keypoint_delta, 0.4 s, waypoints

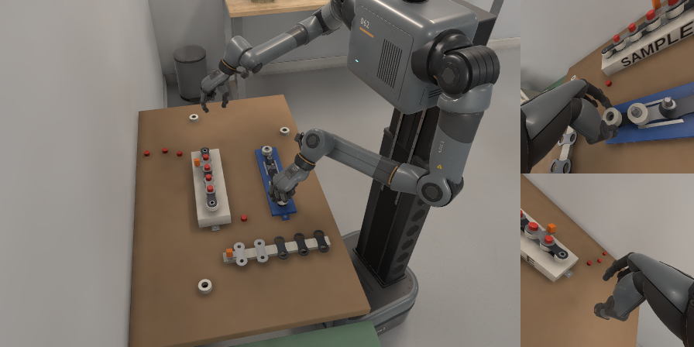R -177 858 1252, 0 100 1, -96 0 -27, 31, tips 17 14 123, 26 78 125, 6 44 75, -13 40 66. L 57 965 897, 0 100 -1, 85 1 52, 17, tips 17 -23 123, 26 -69 124, 6 -45 64, -14 -43 56. Base. Camera 1012, -1 69 72, 100 2 0

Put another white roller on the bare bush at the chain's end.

R500500500504500501495500499t500500500i500500500m500500500r500500500 L500510499488501493512501508t501496499i500504499m500500500r500500500 B500500500
